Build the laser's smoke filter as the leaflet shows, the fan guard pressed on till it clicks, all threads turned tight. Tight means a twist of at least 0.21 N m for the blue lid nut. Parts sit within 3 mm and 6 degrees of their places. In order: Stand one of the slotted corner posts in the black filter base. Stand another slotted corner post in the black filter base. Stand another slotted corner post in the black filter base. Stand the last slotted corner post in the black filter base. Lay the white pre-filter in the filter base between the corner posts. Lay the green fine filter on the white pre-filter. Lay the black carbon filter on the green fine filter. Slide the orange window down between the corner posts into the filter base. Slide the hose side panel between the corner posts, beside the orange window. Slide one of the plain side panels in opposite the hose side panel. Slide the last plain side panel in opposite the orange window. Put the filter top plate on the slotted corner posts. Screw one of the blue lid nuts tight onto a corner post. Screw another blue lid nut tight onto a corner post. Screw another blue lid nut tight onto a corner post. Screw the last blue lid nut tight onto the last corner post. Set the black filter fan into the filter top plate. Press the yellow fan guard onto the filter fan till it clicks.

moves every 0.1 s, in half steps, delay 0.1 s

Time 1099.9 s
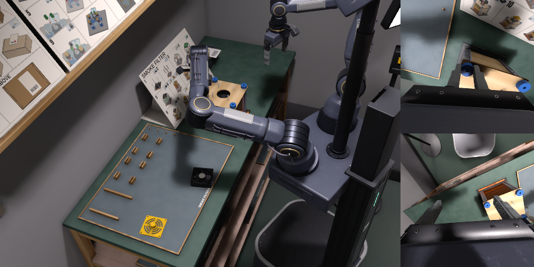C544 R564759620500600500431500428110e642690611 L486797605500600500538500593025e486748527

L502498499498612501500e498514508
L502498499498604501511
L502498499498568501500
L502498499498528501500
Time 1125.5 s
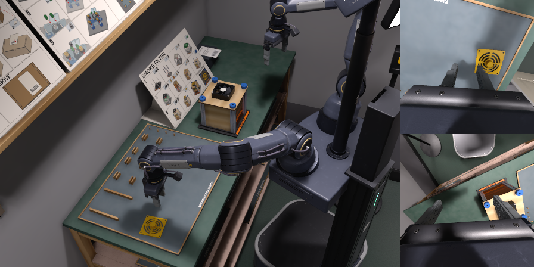C544 R564758619500600500431500428110e642690611 L442818481501600501473501404040e512735457

L475532441
L488536470
L497522495
hold
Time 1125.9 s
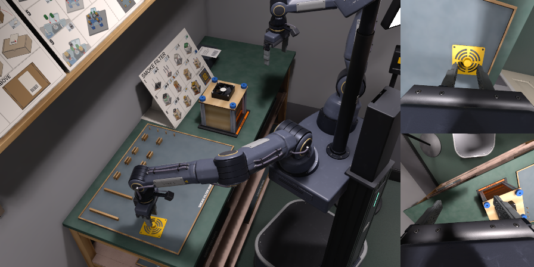C544 R564758619500600500431500428110e642690611 L437825470501600500473500404040e510742456

L503498501
hold
hold
hold
hold
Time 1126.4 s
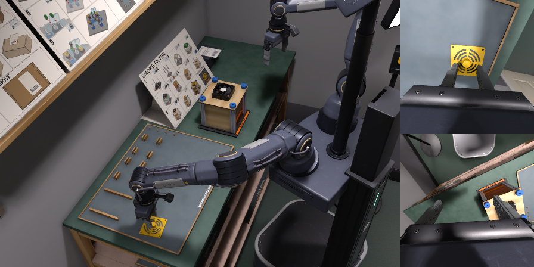C544 R564758619500600500431500428110e642690611 L437826470501600500473500404040e510741456

L505496502
hold
hold
hold
L500516500501500502496
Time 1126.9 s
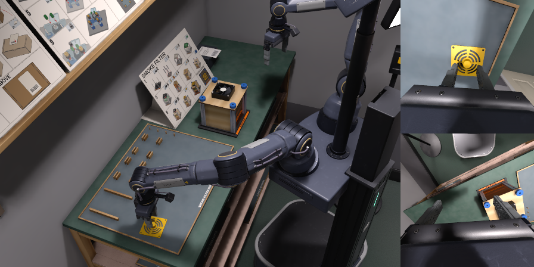C544 R564758619500600500431500428110e642690611 L437825470500600500473500404040e510741456

L501534502
L501540502
L503534501
L502520499
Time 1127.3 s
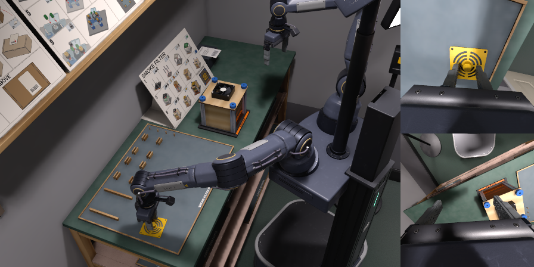C544 R564758619500600500431500428110e642690611 L437832471500600500473500404036e508745456

hold
hold
L503496501500500500464
hold
L503498501
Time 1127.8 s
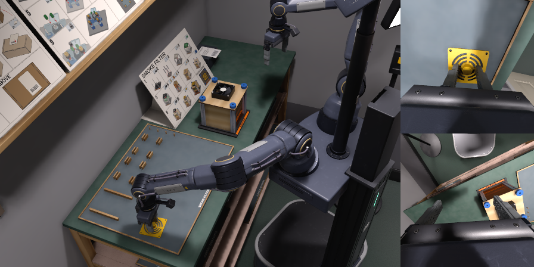C544 R564758619500600500431500428110e642690611 L437834470500600500473500404036e508745456

hold
hold
hold
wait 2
L505474504
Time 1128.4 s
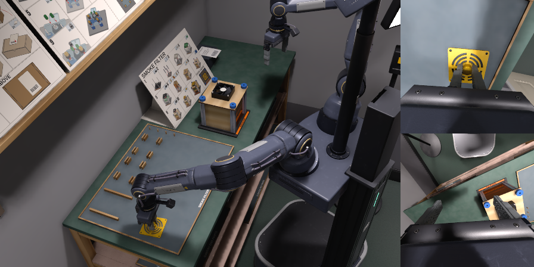C544 R564758619500600500431500428110e642690611 L437834470500600500473500404018e508745456

L509452513e510474502
L524446544e514460506
L540458574500502500500e515454510
L548462594e512448518
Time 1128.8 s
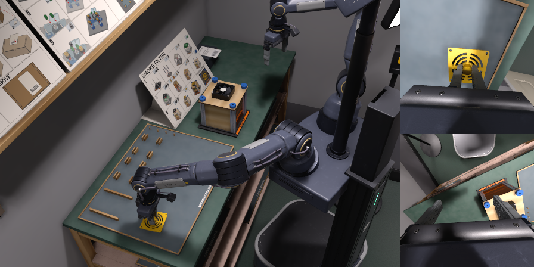C544 R564758619500600500431500428110e642690611 L440826477500600500473500404018e511737457

L550462598500502500500e510452522
L550464598500504500500e506456524
L549464596e502462526
L550464598502502499500
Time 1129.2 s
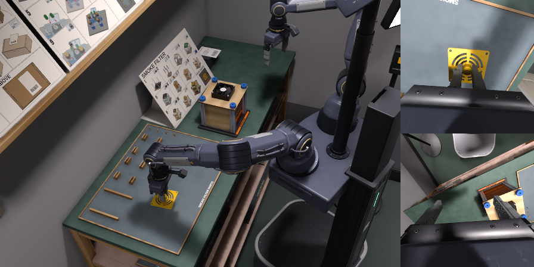C544 R564758619500600500431500428110e642690611 L450819497499600499471499404018e513727462

L551464600502502499500
L550462598502504499500
L549462601e494476535
L549464596500502500500e491482534
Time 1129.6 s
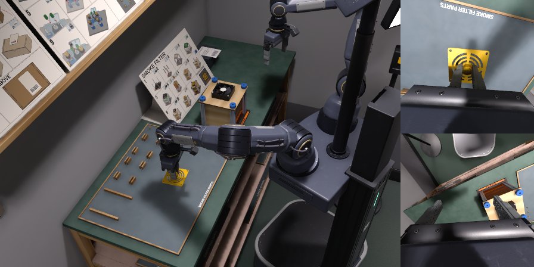C544 R564758619500600500431500428110e642690611 L461811518500600500469500405018e513720469

L549464596500504500500e488482536
L549464596e485484540
L551464600e481488544
L551464600500502500500e478492548
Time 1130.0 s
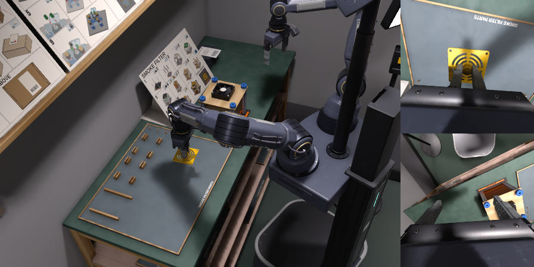C544 R564758619500600500431500428110e642690611 L471804538500600500467500406018e510717478

L551464600500504500500e475496552
L550464598502504499500e475500554
L547466597502504499500e474502557
L549464601e471504565
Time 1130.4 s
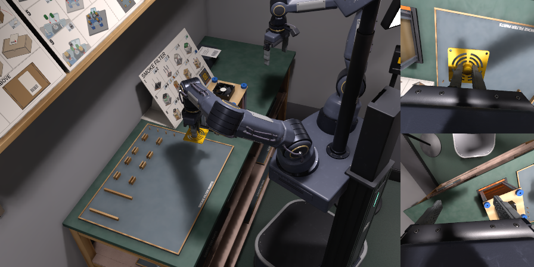C544 R564759620500600500431500428110e642690611 L481797558500600500465500406018e505716489

L550464598500502500500e474506570
L549464596500502500500e476506574
L551464600500504500500e479508579
L550464598e482510585
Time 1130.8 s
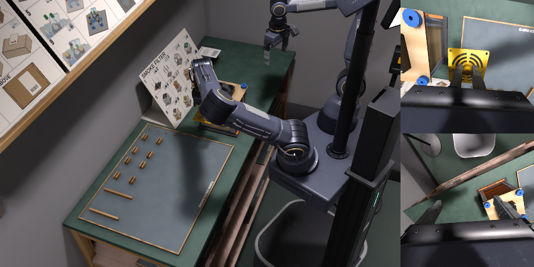C544 R564758620500600500431500428110e642690611 L491790579500600500463500407018e500717505

L549466596e489510585
L550464598503502501500e496510590
L550468598503504501500e502510594
L546478591500504500500e505514590
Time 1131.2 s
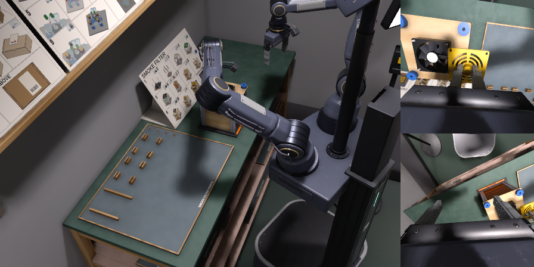C544 R564759620500600500431500428110e642690611 L503782602500600500461500408018e500719524

L542494582e507518585
L525518550e501520554
L510534519503502501500
L503526501
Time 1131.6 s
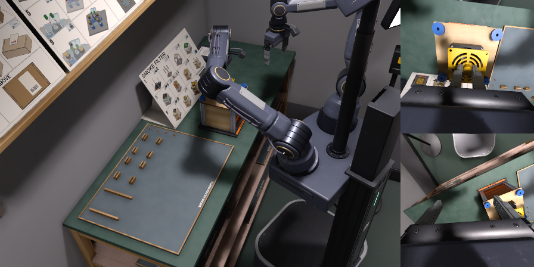C544 R565759620500600500431500428110e642690611 L509784614500600499460499408018e500723536

hold
hold
hold
hold
hold
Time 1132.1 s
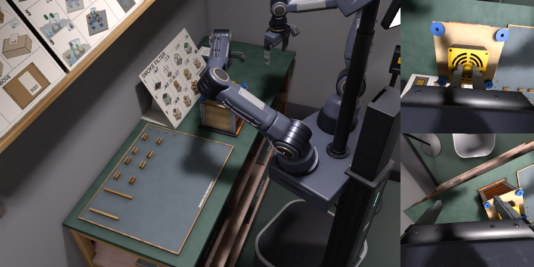C544 R565758620500600500431500428110e642690611 L509786614500600500460500409018e500723536

L501500497
hold
hold
L501498497
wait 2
L502502499
L502508499
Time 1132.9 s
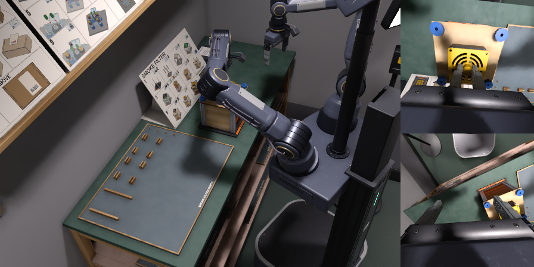C544 R565758620500600500431500428110e642690611 L509786614500600500460500409018e500723536

L502512499
L502512499
L502510499
L502508499
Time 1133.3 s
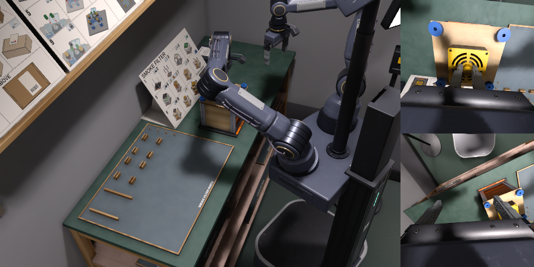C544 R564758620500600500431500428110e642690611 L509789614500600500460500409018e499724536

hold
hold
hold
L501504497
L501508497
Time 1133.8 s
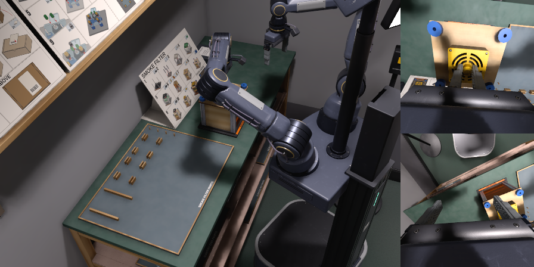C544 R565758620500600500431500428110e642690611 L509790614500600500460500409018e499724536

L502512499
L502514499
L502518499
L502522499
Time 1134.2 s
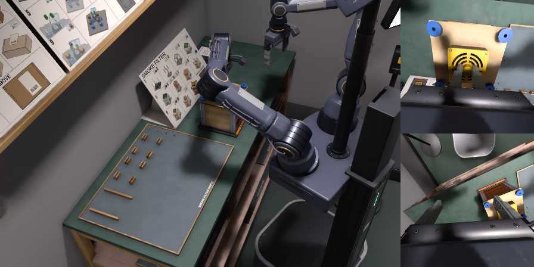C544 R565758619500600500431500428110e642690611 L509790614500600501460500409018e499724536

L502524499
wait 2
L502514499
L502506499
L502500499
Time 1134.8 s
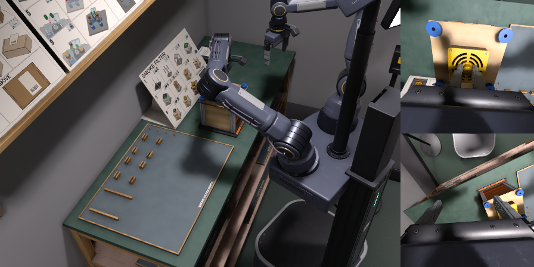C544 R565759620500600500431500428110e642690611 L509790614500600500460500409018e499724536

L502496499e496504502
L502494499
hold
hold
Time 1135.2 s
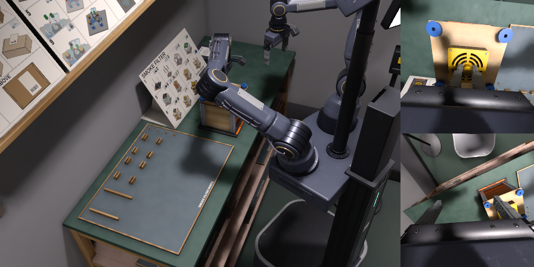C544 R564758620500600500431500428110e642690611 L509790614500600500460500409018e499725536

L504498498
hold
hold
hold
L502498499
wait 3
L502498499500500500516
hold
hold
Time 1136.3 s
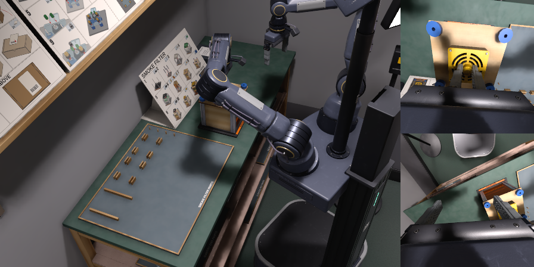C544 R564758620500600500431500428110e642690611 L509790614500600500460500409025e499725536

hold
L501494497
L501478497
L503456496500500500503
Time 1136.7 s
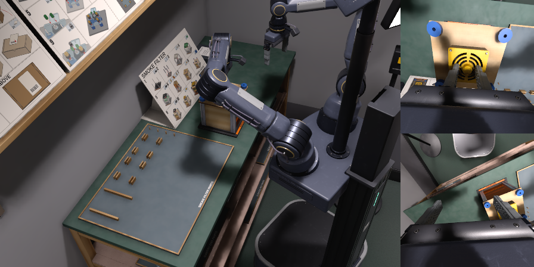C544 R564758620500600500431500428110e642690611 L509789614500600500460500409034e499724536

L509434491
L516424478500500500514
L526430459e515466465
L535442443500500500513e514466450
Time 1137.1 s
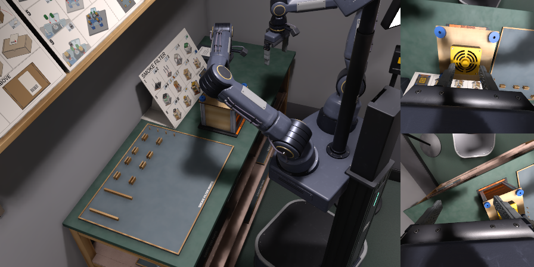C544 R565758620500600500431500428110e642690611 L512775609500600500460500409051e503717531

L540454435e517466443
L540466438498500501506e521468446
L531476452
L522484465
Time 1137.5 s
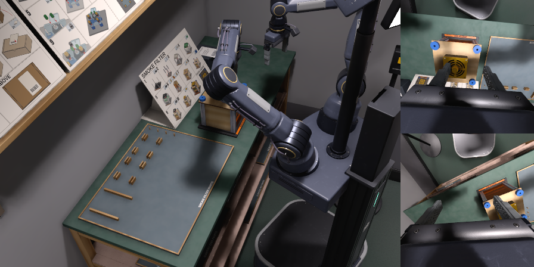C544 R565758620500600500431500428110e642690611 L519767597499600500459500409070e507710520

L511492483
hold
hold
hold
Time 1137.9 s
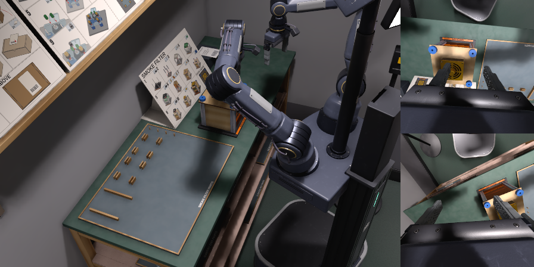C544 R564758620500600500431500428110e642690611 L520766595499600500460500409070e508709518

hold
hold
hold
hold
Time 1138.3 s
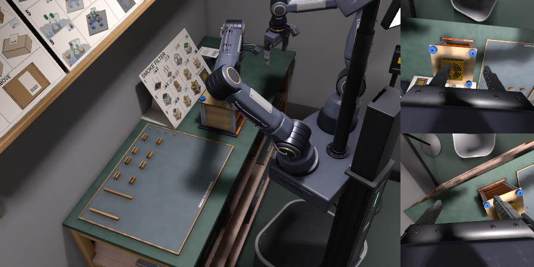C544 R564758620500600500431500428110e642690611 L520766595499600500460500409070e508709518

hold
hold
hold
hold
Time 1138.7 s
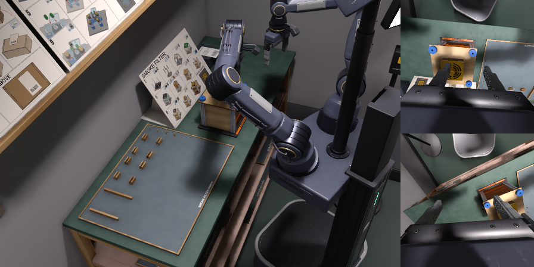C544 R564758620500600500431500428110e642690611 L520766595499600500460500409070e508709518

done
